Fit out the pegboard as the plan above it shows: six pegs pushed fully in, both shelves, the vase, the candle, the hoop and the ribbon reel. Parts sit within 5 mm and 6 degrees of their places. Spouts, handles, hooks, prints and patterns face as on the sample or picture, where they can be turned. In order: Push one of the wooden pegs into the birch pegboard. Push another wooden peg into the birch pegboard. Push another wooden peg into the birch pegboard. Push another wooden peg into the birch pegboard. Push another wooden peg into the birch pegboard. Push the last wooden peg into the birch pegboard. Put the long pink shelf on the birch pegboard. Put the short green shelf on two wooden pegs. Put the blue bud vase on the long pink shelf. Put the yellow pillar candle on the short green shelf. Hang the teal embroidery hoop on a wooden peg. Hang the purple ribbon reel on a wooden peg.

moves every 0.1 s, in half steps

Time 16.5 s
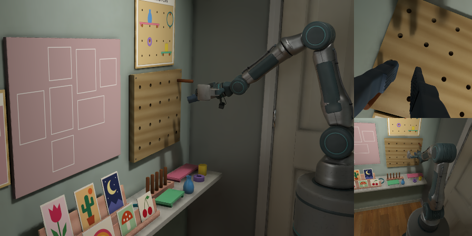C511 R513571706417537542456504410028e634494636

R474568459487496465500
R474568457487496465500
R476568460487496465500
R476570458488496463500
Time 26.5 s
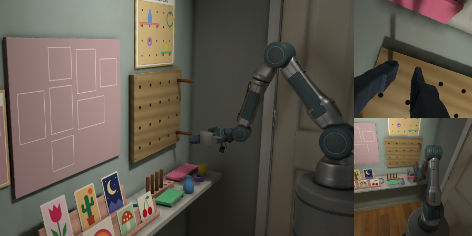C511 R516618705414531541458504409028e604513658

R479518446488494463500
R477520446486494462500
R477520444486494460500
R477518444486494460500
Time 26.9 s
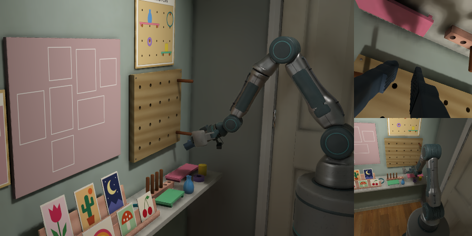C511 R511623694424556533464506407028e607508649

R477518446486494462500
R473518447486492462500
R471518449488492463500
R471518451487494465500
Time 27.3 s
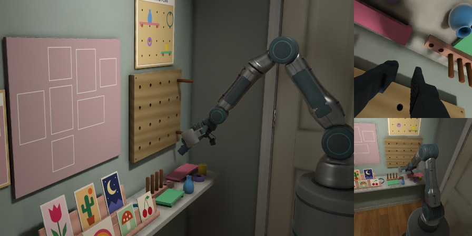C511 R505627684440577524470506405028e605508644

R470518453487496465500
R470516453487496467500
R468514453487494467500
R468514457487494467500
